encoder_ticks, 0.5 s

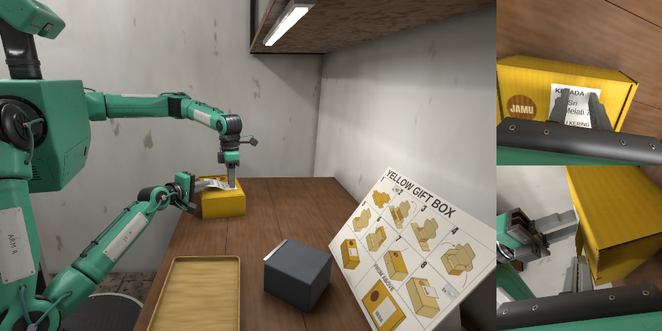R joints 7 27 -36 127 9 -31 -67, 532 -39 917, 78 62 -11, -14 0 -99, 0. L joints 89 13 -95 81 90 -81 65, 626 -27 911, 1 -6 -100, -5 -100 6, 30. Torso joints 606. Base. Camera 454 -936 1277, 24 92 -31, 97 -25 0
2133,2357,1641,3489,2153,1692,1282,0,3055,2195,970,2966,3076,1124,2786,30,606,0,0,2048

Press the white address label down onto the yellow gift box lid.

2133,2357,1641,3490,2154,1690,1282,12,3051,2197,971,2965,3076,1130,2784,30,606,0,0,2048
